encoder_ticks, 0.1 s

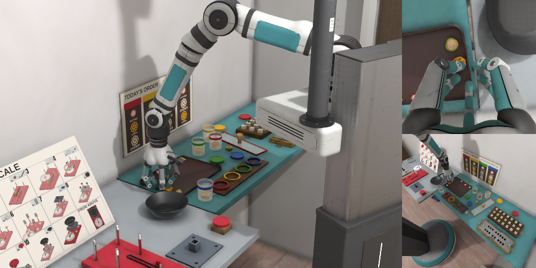R joints -39 68 85 0 28 -13, 504 353 29, 0 0 -100, 62 78 0, 37, tips 0 -26 146, 25 -9 146, 16 21 147, -16 22 146, -26 -8 146. Torso joints 835. Base. Camera -1065 1154 971, 78 -48 -40, -53 -85 -1
1610,2817,3010,2045,2362,1903,37,0,-26,146,25,-9,146,16,21,147,-16,22,146,-26,-8,146,835,0,0,2048

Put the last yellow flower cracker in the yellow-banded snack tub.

1617,2817,3012,2045,2360,1896,37,0,-26,147,26,-9,147,16,21,147,-15,21,146,-26,-8,146,835,0,0,2048
